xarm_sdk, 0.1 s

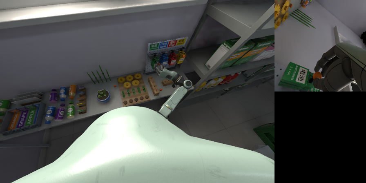R 634 -269 1061, 99 13 4, -14 96 26, 14, tips 20 39 148, 31 74 150, 7 71 148, -14 52 67. Base. Camera 96 -10 1607, 50 -7 -87, -14 -99 0
arm.set_servo_cartesian([634.0, -269.1, 1060.7, 82.2, 75.0, 90.0])
arm.set_gripper_position(103)
arm.move_thumb(19.7, 39.4, 147.9)
arm.move_index(31.4, 73.7, 150.1)
arm.move_middle(7.3, 71.4, 148.1)
arm.move_ring(-13.5, 52.1, 67.1)
base.move(0.0, 0.0, 0.0)

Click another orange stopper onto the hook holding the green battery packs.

arm.set_servo_cartesian([649.1, -267.0, 1061.9, 82.5, 75.1, 90.3])
arm.set_gripper_position(0)
arm.move_thumb(21.4, 52.6, 144.1)
arm.move_index(29.5, 63.6, 147.0)
arm.move_middle(7.2, 67.0, 146.3)
arm.move_ring(-13.5, 52.2, 67.1)
